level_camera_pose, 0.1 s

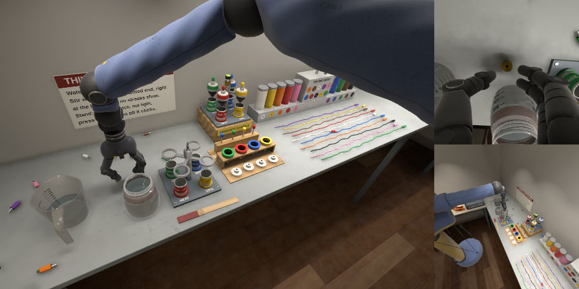R -299 625 559, 0 100 0, 88 0 47, 42, tips 0 -33 176, 15 32 178, -15 32 178. Base. Camera 695, 4 63 77, 100 -7 0
R425656390500600500588500547042t500500500i500500500m500500500 B500500500

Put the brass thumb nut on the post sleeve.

R425657390500600501588500547043
